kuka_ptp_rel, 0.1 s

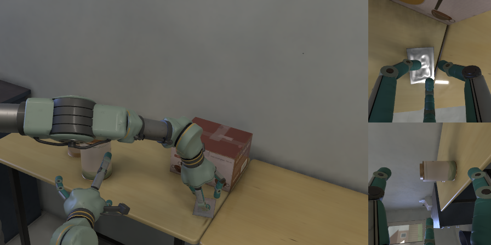R joints 48 19 -75 111 -158 21 48, 431 191 124, 26 96 -8, -50 6 -86, 142, tips 0 -82 147, 71 41 147, -71 41 147. L joints 95 -21 133 44 47 54 -30, 743 151 37, 37 1 -93, 93 3 37, 36, tips 0 26 147, 23 -13 146, -22 -13 146. Torso joints 253. Camera 363 -625 749, 31 82 -48, 95 -31 7

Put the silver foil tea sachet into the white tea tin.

L: PTP_REL {A1 -0.40, A2 0.16, A3 -0.20, A4 -0.60, A5 -0.09, A6 0.04, A7 0.32}
L: GRIP(35.8)
